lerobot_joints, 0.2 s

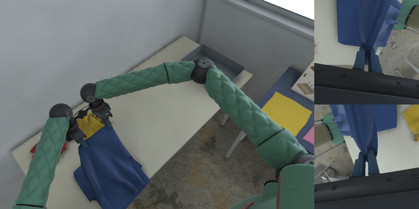R joints 96 17 -97 78 110 -94 -32, 832 54 303, -28 -1 -96, 96 4 -28, 8. L joints 86 39 -82 88 99 -105 -37, 826 201 303, -28 -1 -96, -96 -4 28, 9. Torso joints 724. Base. Camera 271 263 1219, 42 -41 -81, -71 -71 -1
{"right_j1.pos": 96.1, "right_j2.pos": 16.6, "right_j3.pos": -97.2, "right_j4.pos": 77.7, "right_j5.pos": 110.0, "right_j6.pos": -93.9, "right_j7.pos": -32.0, "right_grip.pos": 7, "left_j1.pos": 86.0, "left_j2.pos": 38.7, "left_j3.pos": -81.7, "left_j4.pos": 88.1, "left_j5.pos": 98.9, "left_j6.pos": -105.1, "left_j7.pos": -36.5, "left_grip.pos": 8, "t1.pos": 723.6, "forward.pos": 0.0, "left.pos": 0.0, "turn_left.pos": 0.0}

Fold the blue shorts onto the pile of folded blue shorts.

{"right_j1.pos": 95.6, "right_j2.pos": 14.4, "right_j3.pos": -97.5, "right_j4.pos": 71.7, "right_j5.pos": 110.4, "right_j6.pos": -95.4, "right_j7.pos": -35.5, "right_grip.pos": 6, "left_j1.pos": 88.7, "left_j2.pos": 36.6, "left_j3.pos": -85.9, "left_j4.pos": 82.6, "left_j5.pos": 101.0, "left_j6.pos": -103.9, "left_j7.pos": -40.0, "left_grip.pos": 5, "t1.pos": 722.5, "forward.pos": 0.0, "left.pos": 0.0, "turn_left.pos": 0.0}
